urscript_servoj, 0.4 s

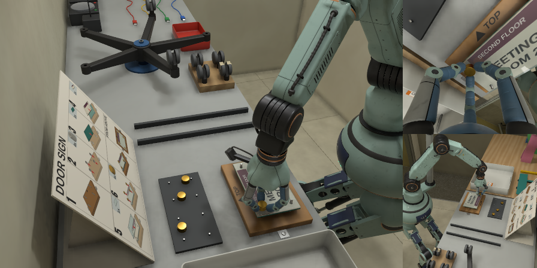R joints -53 27 101 -12 47 -160, 285 394 61, 0 -1 -100, -76 -65 1, 19, tips 0 -18 147, 15 8 147, -15 9 147. Torso joints 189. Base. Camera 330 965 724, 14 -76 -64, -98 -18 1
servoj([-0.9168, 0.4632, 1.7616, -0.2059, 0.8199, -2.8000])
rq_move(220)
set_thumb([0.000, -0.018, 0.147])
set_index([0.015, 0.008, 0.147])
set_middle([-0.015, 0.009, 0.147])
set_torso([0.189])
set_base([0.000, 0.000, 0.0000])

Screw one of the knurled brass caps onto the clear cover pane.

servoj([-0.9130, 0.4658, 1.7580, -0.1974, 0.8199, -2.0200])
rq_move(252)
set_thumb([0.000, -0.009, 0.143])
set_index([0.002, 0.002, 0.140])
set_middle([-0.004, 0.002, 0.140])
